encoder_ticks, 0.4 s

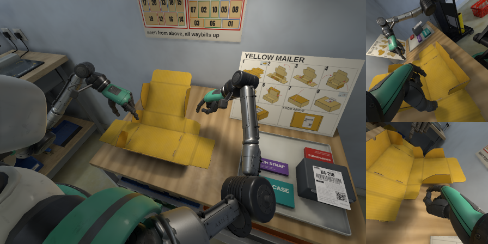R joints 62 37 -28 78 79 -90 -52, 598 -224 886, 3 -1 -100, 30 95 0, 0, tips 33 78 94, 29 110 121, 5 40 64, -10 37 59, -22 37 55. L joints 53 34 -26 109 81 -98 -35, 467 108 918, 0 1 -100, -7 100 1, 51, tips 15 -3 124, 15 -94 125, 6 -44 74, -10 -40 66, -21 -39 59. Torso joints 190. Base. Camera 102 -327 1392, 61 30 -73, 35 -93 -9
2755,2468,1729,2934,2946,1029,1458,0,33,78,94,29,110,121,5,40,64,-10,37,59,-22,37,55,2649,2434,1747,3287,2970,936,1646,51,15,-3,124,15,-94,125,6,-44,74,-10,-40,66,-21,-39,59,190,0,0,2048

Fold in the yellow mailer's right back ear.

2768,2439,1715,2878,2913,1072,1438,0,32,78,94,29,110,122,5,40,64,-10,37,59,-22,37,55,2650,2372,1676,3274,2900,984,1673,42,14,-7,123,15,-88,125,6,-43,74,-10,-40,65,-21,-39,59,190,0,0,2048
